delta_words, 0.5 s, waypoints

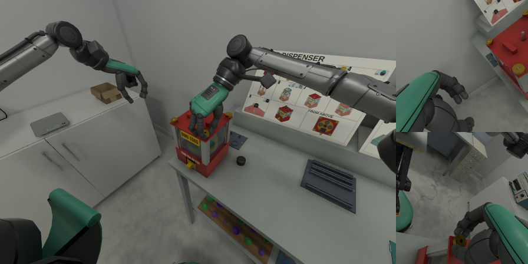R 11 277 321, -4 100 4, -86 -2 -52, 16, tips 16 32 124, 24 60 125, 7 65 125, -10 43 56, -22 41 51. L -230 222 463, 1 100 0, -63 0 -78, 31, tips 15 -24 125, 24 -70 125, 6 -70 125, -10 -41 66, -22 -39 59. Base. Head 25 34. Camera 1309, -3 65 76, 100 5 0

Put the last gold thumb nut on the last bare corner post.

R down 6 close 15t502519493i499494498m499487494r500500500l500500500 L up 1 close 1t499501500i500500500m500499500r500500500l501500500 B500500500 E499500
